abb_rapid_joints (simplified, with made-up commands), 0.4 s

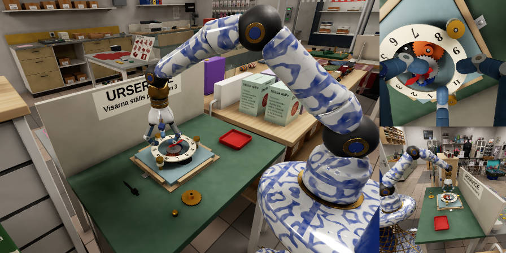R joints -27 40 -8 82 6 58 -7, 560 199 111, 0 0 -100, 91 41 1, 40, tips 0 -28 132, 24 14 132, -25 14 132. Torso joints 524. Base. Camera 11 580 549, 63 -60 -49, -70 -72 -2
MoveAbsJ [-27.1,39.7,-8.2,82.3,6.2,58.2,-7.0], v10, fine, tool0;
g_MoveTo 40.4;
Set_thumb [0.0,-28.5,132.2];
Set_index [24.4,13.8,132.4];
Set_middle [-24.5,13.7,132.2];
Set_torso [524.4];
Set_base [0.0,0.0,0.0];

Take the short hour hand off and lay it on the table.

MoveAbsJ [-25.0,40.5,-13.4,84.9,10.6,55.7,8.1], v150, fine, tool0;
g_MoveTo 40.8;
Set_thumb [0.0,-28.4,132.2];
Set_index [24.6,13.9,132.3];
Set_middle [-24.7,13.7,132.1];
Set_base [0.1,0.0,0.0];
